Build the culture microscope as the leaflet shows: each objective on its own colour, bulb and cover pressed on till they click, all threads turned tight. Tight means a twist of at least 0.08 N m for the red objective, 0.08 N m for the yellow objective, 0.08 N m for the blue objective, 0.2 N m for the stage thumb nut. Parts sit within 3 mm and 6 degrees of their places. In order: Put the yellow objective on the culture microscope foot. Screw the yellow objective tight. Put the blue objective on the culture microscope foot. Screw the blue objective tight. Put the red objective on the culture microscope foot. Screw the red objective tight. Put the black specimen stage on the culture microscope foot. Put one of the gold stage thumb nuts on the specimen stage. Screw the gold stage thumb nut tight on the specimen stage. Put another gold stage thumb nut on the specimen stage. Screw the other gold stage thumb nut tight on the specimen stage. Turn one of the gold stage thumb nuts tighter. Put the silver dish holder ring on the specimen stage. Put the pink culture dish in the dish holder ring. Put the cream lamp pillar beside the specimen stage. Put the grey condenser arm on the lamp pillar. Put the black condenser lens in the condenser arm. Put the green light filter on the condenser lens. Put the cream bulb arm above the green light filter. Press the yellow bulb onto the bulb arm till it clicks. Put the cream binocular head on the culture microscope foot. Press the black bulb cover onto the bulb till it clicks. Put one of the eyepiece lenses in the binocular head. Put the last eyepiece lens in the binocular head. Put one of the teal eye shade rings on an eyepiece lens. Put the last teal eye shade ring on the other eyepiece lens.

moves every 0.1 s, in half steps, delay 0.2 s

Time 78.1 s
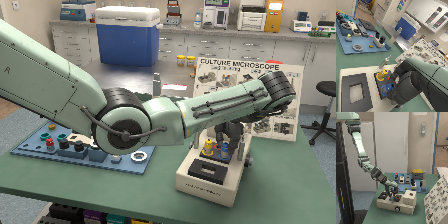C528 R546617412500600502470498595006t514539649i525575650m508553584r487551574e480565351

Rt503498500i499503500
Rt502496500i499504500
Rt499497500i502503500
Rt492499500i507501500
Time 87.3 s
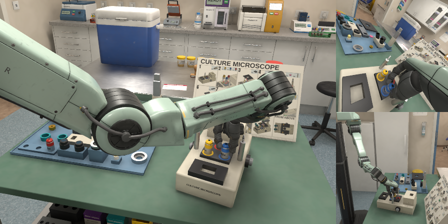C528 R546617412500600502470498596000t507544649i534570650m508553584r487551574e480565351

Rt511504498i494496497
Rt511505498i494496498
Rt511506498i494494498
Rt509507498i495493498
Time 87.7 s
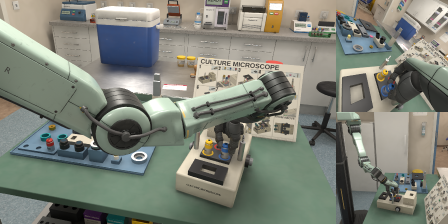C528 R546617412500600502470498595005t512540649i528574650m508553584r487551574e480565351

Rt504500500i496500500
Rt502498500i498502500
Rt502496500i500504500
Rt499497500i502503500
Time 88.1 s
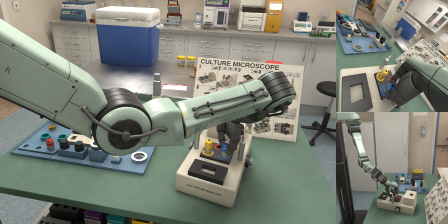C528 R546617412500600502470498595009t519537649i521577650m508553584r487551574e480565351

Rt493499500i508501500
Rt486503500i513497500
Rt485507500i514493500
Rt490508499i508492499
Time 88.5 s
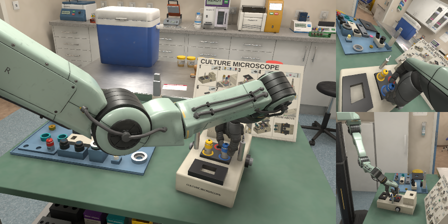C528 R546617412500600502470498596013t515534649i526579650m508553584r487551574e480565351

Rt499509499i502492499
Rt505509499i496492498
Rt507508499i495492498
Rt507504500i496495499
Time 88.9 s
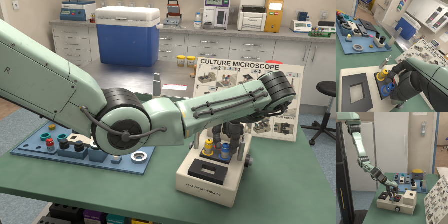C528 R546617412500600502470498596000t504544648i537570650m508553584r487551574e480565351

Ri496496499
Rt508503500i496496499
Rt509503499i495496498
Rt510503499i494496498
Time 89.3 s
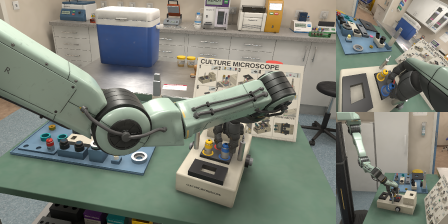C528 R546617412500600502470498595000t507544649i533571650m508553584r487551574e480565351

Rt511504498i493496497
Rt511505498i494495498
Rt510507498i495494498
Ri497493498
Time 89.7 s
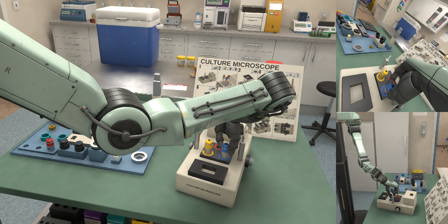C528 R546617412500600502470498595006t514539649i526575650m508553584r487551574e480565351

Rt503499500i498501500
Rt502496500i499504500
Rt500496500i500504500
Rt495498500i505502500
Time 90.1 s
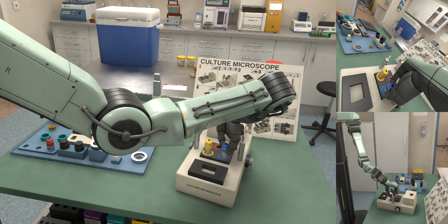C528 R546617412500600502470498596009t519537649i521577650m508553584r487551574e480565351

Rt488502500i511498500
Rt485506500i514494500
Rt488508500i512493500
Rt496508499i505493499
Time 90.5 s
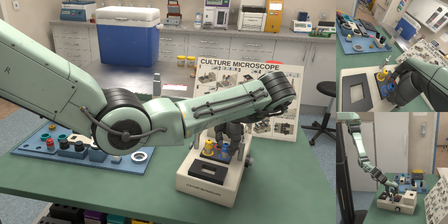C528 R546617412500600502470498596010t508536649i532577650m508553584r487551574e480565351

Rt503508499i498492498
Rt507508499i495491498
Rt507505500i495494499
Rt507504500i496496499
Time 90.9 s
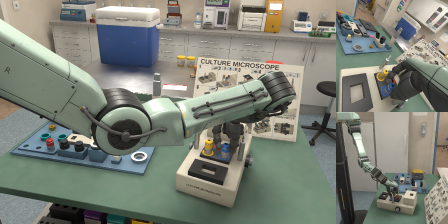C528 R546617412500600502470498596000t505545649i536569649m508553584r487551574e480565351

Rt507503499i496496498
Rt508503499i495496498
Rt509503499i494496498
Rt511504499i494496498
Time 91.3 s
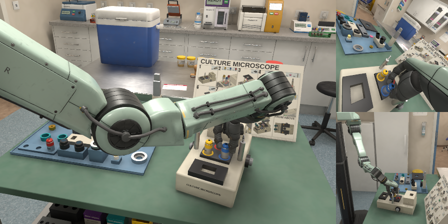C528 R546617412500600502470498595000t507543649i533571650m508553584r487551574e480565351

Rt511505498i494495498
Rt510506498i494494498
Rt509507498
Rt504500500i497500500
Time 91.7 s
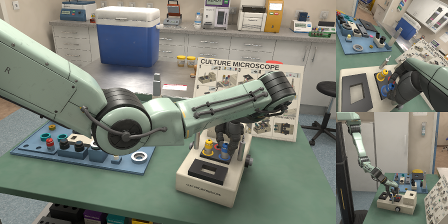C528 R546617412500600502470498595007t515539649i525575650m508553584r487551574e480565351

Rt502497500i499503500
Rt501496500i499504500
Rt498497499i503503499
Rt491500500i509500500
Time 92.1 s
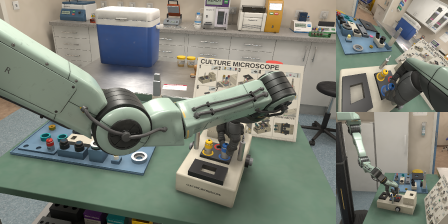C528 R546617412500600502470498596012t520535649i521578650m508553584r487551574e480565351

Rt486505500i514496500
Rt486508500i513493500
Rt492508499i507493499
Rt500508499i500492499
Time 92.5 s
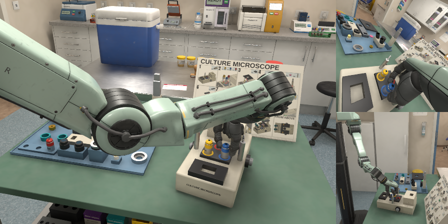C528 R546617412500600502470498596010t508537649i533577650m508553584r487551574e480565351

Rt505508500i495492499
Rt507508500i495492499
Rt506504500i496495499
Rt507503499i496496498
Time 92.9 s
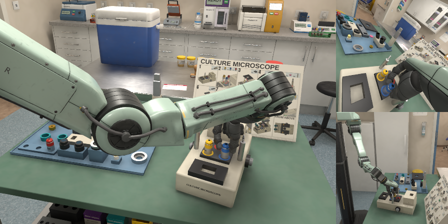C528 R546617412500600502470498596000t505545649i535569650m508553584r487551574e480565351

Rt508503499
Rt509503499i495496498
Rt510504499i494496498
Rt511504499i493496498
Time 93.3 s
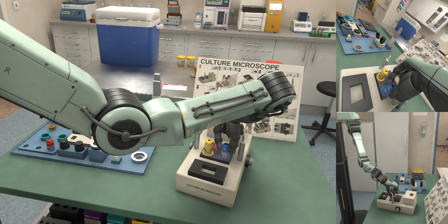C528 R546617412500600502470498595001t508542649i532571650m508553584r487551574e480565351

Rt511506498i494495498
Rt510507498i495493498
Ri497493498
Rt503498500i498502500
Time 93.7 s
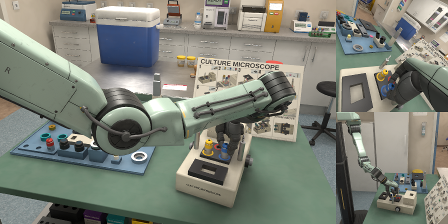C528 R546617412500600502470498595007t516538649i524576650m508553584r487551574e480565351

Rt501495500i499504500
Rt499496499i501504499
Rt494498499i507501499
Rt487503500i512498500
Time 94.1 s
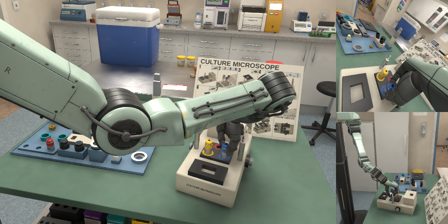C528 R546617412500600502470498596012t520535649i521579650m508553584r487551574e480565351

Rt485507500i514494500
Rt490508500i510492500
Rt497508500i503492500
Rt504508500i497492499
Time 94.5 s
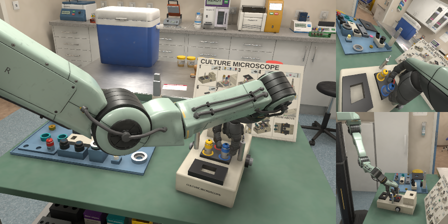C528 R546617412500600502470498596007t505538649i535576650m508553584r487551574e480565351

Rt507509499i495492498
Rt507505500i496495499
Ri496496499
Rt508503499i496496498
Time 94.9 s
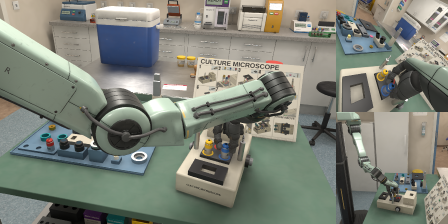C528 R546617412500600502470498596000t506545649i535569650m508553584r487551574e480565351

Rt509503499i495496498
Rt510503499i494496498
Rt510504498i493496498
Rt511505498i494495498
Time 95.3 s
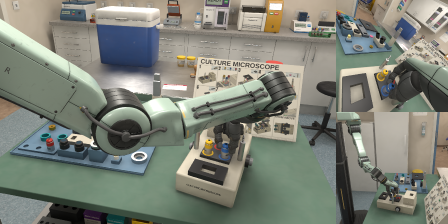C528 R546617412500600502470498595002t509541649i531572650m508553584r487551574e480565351

Rt510507498i495494498
Ri496493498
Rt503500500i497501500
Rt502496499i499504499
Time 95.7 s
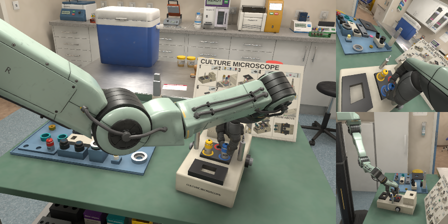C528 R546617412500600502470498595007t518538649i523576650m508553584r487551574e480565351

Rt501496499i500504499
Rt496497500i504502500
Rt490501500i510499500
Rt485505500i514495500
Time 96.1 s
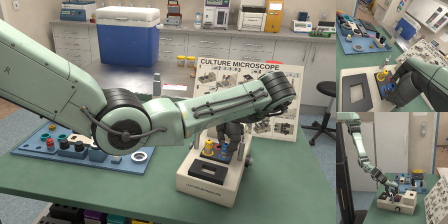C528 R546617412500600502470498596013t520534648i521579650m508553584r487551574e480565351

Rt487508500i513493500
Rt494508500i506493500
Rt501509499i499492499
Rt506509499i495491498
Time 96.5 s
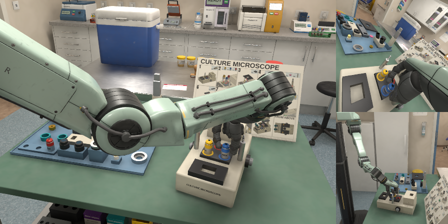C528 R546617412500600502470498596003t503541649i538573650m508553584r487551574e480565351

Rt507505500i495494499
Rt507504500
Rt507503500i496496499
R500502500t508503499i496496498
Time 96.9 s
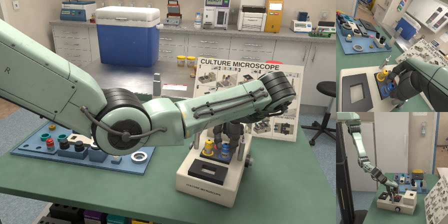C528 R546617412500600502470498596000t506544649i534570650m508553584r487551574e480565351

Rt509503499i494496498
Rt510504499i493496498
Rt511505499i493496498
Rt511506498i495494498
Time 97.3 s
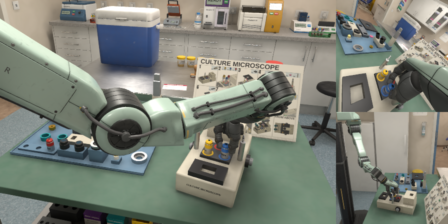C528 R546617412500600502470498595003t510541649i530573650m508553584r487551574e480565351

Rt509507498i496493498
Rt505500499i497500499
Rt503497499i499502499
Rt502496500i500504500
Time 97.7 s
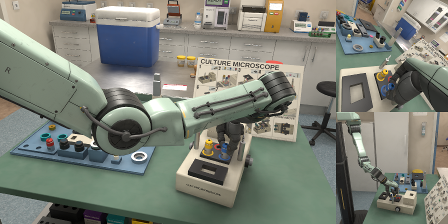C528 R546617412500600502470498596008t518538649i522576650m508553584r487551574e480565351

Rt499497500i502503500
Rt492499500i507501500
Rt486504500i512497500
Rt485507500i514493500
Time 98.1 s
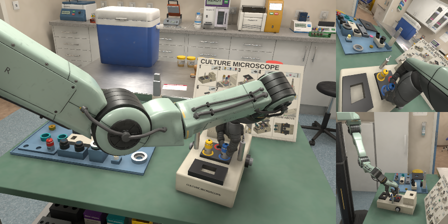C528 R546617412500600502470498596013t519534649i523580650m508553584r487551574e480565351

Rt491508500i509492500
Rt499508499i502492499
Rt505509499i496492498
Rt507508499i495492498
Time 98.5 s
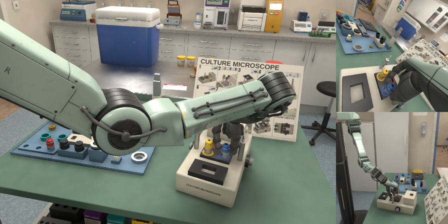C528 R546617412500600502470498596003t503541649i538572650m508553584r487551574e480565351

Rt507504500i496495499
Ri496496499
Rt507503499i495496498
Rt509503499i495496498
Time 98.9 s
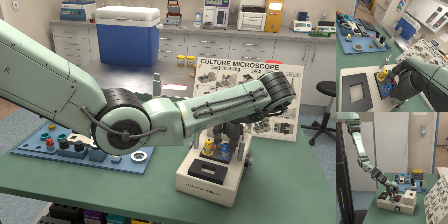C528 R546617412500600502470498596000t507544649i534570650m508553584r487551574e480565351

Rt510504499i494496498
Rt511504499i494496498
Rt511506498i494495498
Rt510507498i495494498
